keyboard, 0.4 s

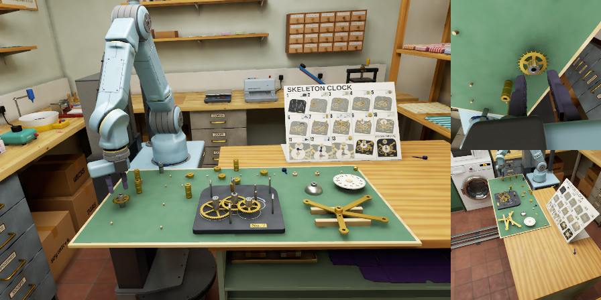R -316 405 754, 0 100 1, -86 0 -51, 28. Base. Camera 482, -2 38 93, 100 5 0

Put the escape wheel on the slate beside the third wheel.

> f13 s1
